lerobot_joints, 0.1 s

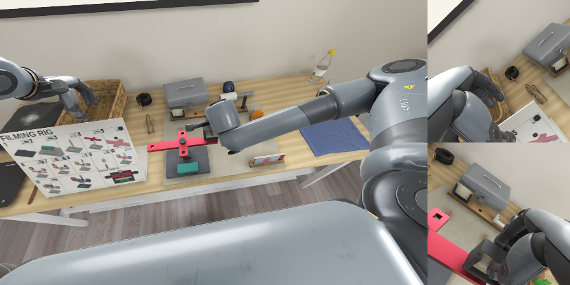R joints 70 60 -94 134 29 -77 105, 480 -67 213, 1 0 -100, 100 -5 1, 15, tips 16 29 123, 25 61 125, 6 62 124, -14 43 57. L joints 84 108 -83 118 -95 50 -144, 510 300 359, 0 0 -100, -100 0 0, 49, tips 17 -14 123, 27 -80 125, 6 -80 125, -13 -40 67. Torso joints 725. Base. Head -10 58. Camera 118 -12 705, 52 -9 -85, -17 -98 0
{"right_j1.pos": 70.0, "right_j2.pos": 60.5, "right_j3.pos": -93.7, "right_j4.pos": 133.6, "right_j5.pos": 28.6, "right_j6.pos": -76.9, "right_j7.pos": 105.4, "right_grip.pos": 16, "right_thumb_x.pos": 16.2, "right_thumb_y.pos": 29.2, "right_thumb_z.pos": 123.3, "right_index_x.pos": 24.7, "right_index_y.pos": 60.8, "right_index_z.pos": 125.1, "right_middle_x.pos": 5.6, "right_middle_y.pos": 61.5, "right_middle_z.pos": 124.1, "right_ring_x.pos": -13.5, "right_ring_y.pos": 42.5, "right_ring_z.pos": 56.7, "left_j1.pos": 83.5, "left_j2.pos": 107.6, "left_j3.pos": -83.1, "left_j4.pos": 118.3, "left_j5.pos": -95.2, "left_j6.pos": 50.4, "left_j7.pos": -144.4, "left_grip.pos": 52, "left_thumb_x.pos": 16.6, "left_thumb_y.pos": -13.8, "left_thumb_z.pos": 123.4, "left_index_x.pos": 26.5, "left_index_y.pos": -79.7, "left_index_z.pos": 124.8, "left_middle_x.pos": 5.6, "left_middle_y.pos": -79.9, "left_middle_z.pos": 124.7, "left_ring_x.pos": -13.1, "left_ring_y.pos": -40.3, "left_ring_z.pos": 67.2, "t1.pos": 725.1, "forward.pos": 0.0, "left.pos": 0.0, "turn_left.pos": 0.0, "pan.pos": -10.0, "tilt.pos": 58.3}

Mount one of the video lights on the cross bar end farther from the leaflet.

{"right_j1.pos": 69.8, "right_j2.pos": 60.4, "right_j3.pos": -93.8, "right_j4.pos": 133.5, "right_j5.pos": 28.4, "right_j6.pos": -76.7, "right_j7.pos": 105.4, "right_grip.pos": 1, "right_thumb_x.pos": 22.9, "right_thumb_y.pos": 66.2, "right_thumb_z.pos": 106.3, "right_index_x.pos": 22.7, "right_index_y.pos": 38.7, "right_index_z.pos": 116.0, "right_middle_x.pos": 5.6, "right_middle_y.pos": 44.6, "right_middle_z.pos": 116.1, "right_ring_x.pos": -13.5, "right_ring_y.pos": 43.0, "right_ring_z.pos": 56.2, "left_j1.pos": 83.5, "left_j2.pos": 107.6, "left_j3.pos": -83.1, "left_j4.pos": 118.3, "left_j5.pos": -95.1, "left_j6.pos": 50.4, "left_j7.pos": -144.4, "left_grip.pos": 52, "left_thumb_x.pos": 16.7, "left_thumb_y.pos": -14.3, "left_thumb_z.pos": 123.4, "left_index_x.pos": 26.5, "left_index_y.pos": -80.2, "left_index_z.pos": 124.8, "left_middle_x.pos": 5.6, "left_middle_y.pos": -80.3, "left_middle_z.pos": 124.7, "left_ring_x.pos": -13.1, "left_ring_y.pos": -40.3, "left_ring_z.pos": 67.4, "t1.pos": 725.2, "forward.pos": 0.0, "left.pos": 0.0, "turn_left.pos": 0.0, "pan.pos": -10.1, "tilt.pos": 58.1}
